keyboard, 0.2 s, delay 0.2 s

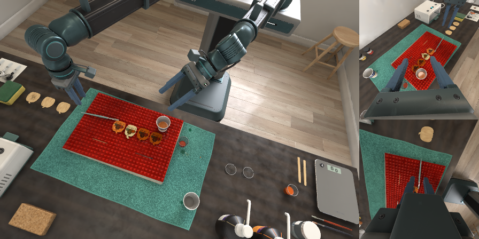R -283 587 373, 0 100 0, 18 0 98, 24. L 23 499 337, -70 63 -34, -44 -1 90, 61. Camera 738, 11 88 46, 99 -13 0

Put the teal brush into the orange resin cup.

R> f20 L> f20
